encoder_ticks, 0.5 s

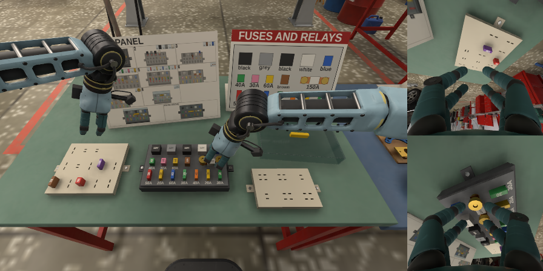R joints 94 38 -104 115 -96 60 102, 427 -34 74, 12 28 -95, -92 39 0, 31, tips 18 -24 131, 19 23 131, -19 23 131, -19 -23 131. L joints 111 44 -115 95 -88 106 -114, 468 313 160, -17 47 -87, -94 -35 0, 25, tips 19 20 131, 19 -21 131, -19 -21 131, -19 20 131. Torso joints 702. Base. Head 0 52. Camera 130 1 545, 62 0 -78, 0 -100 0
3119,2475,860,3357,955,2733,3204,31,18,-24,131,19,23,131,-19,23,131,-19,-23,131,3306,2547,742,3125,1048,3258,750,25,19,20,131,19,-21,131,-19,-21,131,-19,20,131,702,0,0,2048,2048,2634

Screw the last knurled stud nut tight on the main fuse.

3064,2427,915,3216,1164,2844,2414,31,18,-24,131,19,23,131,-19,23,131,-19,-23,131,3305,2547,742,3126,1047,3257,751,25,19,20,131,19,-20,131,-19,-21,131,-19,20,131,702,0,0,2048,2047,2634
